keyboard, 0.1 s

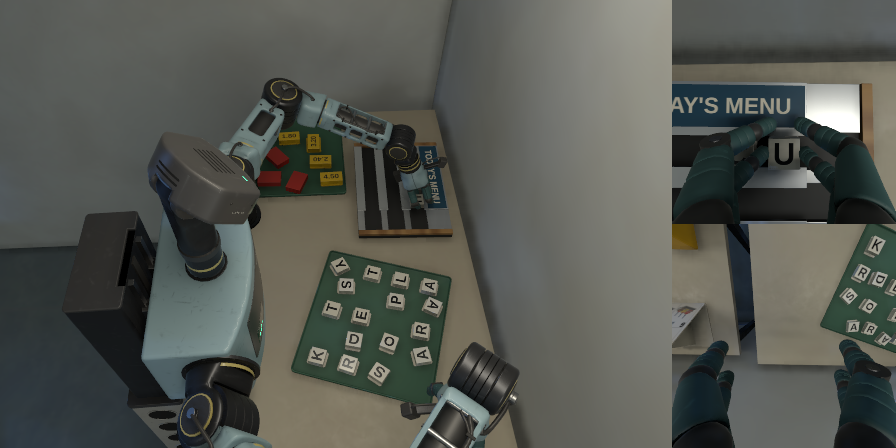R 183 860 245, 0 100 0, -8 0 100, 112, tips 19 -66 131, 19 66 131, -19 66 131, -19 -66 131. L 242 1121 941, 37 93 0, 2 -1 -100, 17, tips 19 18 129, 19 -15 128, -19 -24 131, -19 24 131. Base. Camera 1162, 0 80 60, 100 0 0

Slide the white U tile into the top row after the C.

L> x1
